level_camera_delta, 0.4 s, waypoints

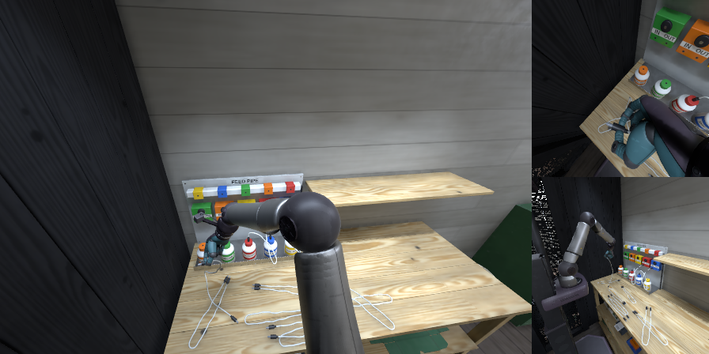R -219 593 421, -24 75 -62, -44 49 76, 2, tips 18 34 106, 19 57 108, 6 45 62, -10 43 56, -22 42 51. Base. Camera 929, 0 47 88, 100 0 0

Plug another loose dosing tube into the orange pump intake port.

R493432522486555496498t502519489i503482488m500500501r500500500l501499500
